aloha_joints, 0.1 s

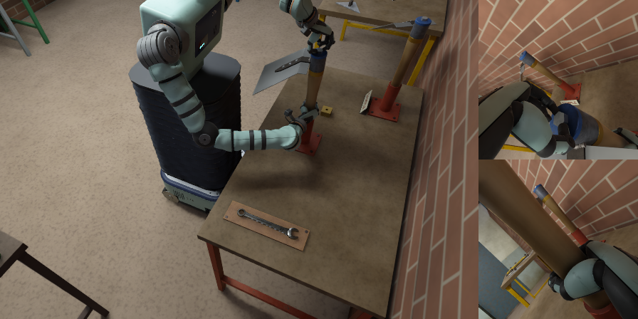R joints 36 15 -24 72 131 -63 16, 496 34 845, -47 88 0, 88 47 0, 0, tips 13 40 101, 16 46 102, 4 37 102. L joints 138 29 -104 87 135 -109 156, 513 0 1078, 0 0 -100, -72 -70 0, 8, tips 14 -25 90, 15 -54 91, 5 -37 62. Torso joints 205. Base. Camera 674 -906 1657, -28 56 -78, 91 42 -3
[2.402, 0.505, -1.815, 1.512, 2.358, -1.911, 2.730, 0.10, 0.014, -0.025, 0.090, 0.015, -0.054, 0.091, 0.005, -0.037, 0.062, 0.630, 0.266, -0.412, 1.255, 2.292, -1.106, 0.285, 0.00, 0.013, 0.040, 0.101, 0.016, 0.046, 0.102, 0.004, 0.037, 0.102, 0.205, 0.000, 0.000, 0.000]

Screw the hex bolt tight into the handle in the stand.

[2.376, 0.533, -1.778, 1.546, 2.298, -1.898, 2.681, 0.07, 0.014, -0.026, 0.090, 0.015, -0.050, 0.091, 0.005, -0.037, 0.061, 0.631, 0.267, -0.412, 1.255, 2.291, -1.105, 0.286, 0.00, 0.015, 0.063, 0.087, 0.017, 0.030, 0.093, 0.004, 0.029, 0.097, 0.205, 0.000, 0.000, 0.000]
